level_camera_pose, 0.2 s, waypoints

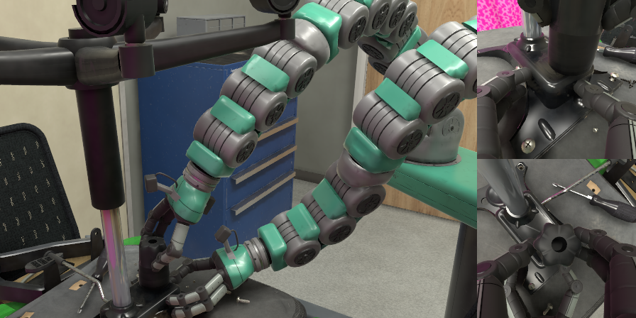R -140 444 779, -51 86 -6, -34 -14 93, 39, tips 0 -30 145, 12 27 147, -12 26 146. L -109 518 774, -91 29 -30, -31 0 95, 52, tips 0 29 145, 12 -37 147, -12 -45 146. Camera 1281, 0 33 94, 100 -1 0
R465611445449586494466486593039t500500500i500500500m500500500 L473630443409529470469500595052t500500500i500500500m500500500

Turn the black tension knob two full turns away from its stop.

R465611444449586508492486599024t500531488i500473490m500475491 L472629444409529471469500595038t500498499i500505500m500506500
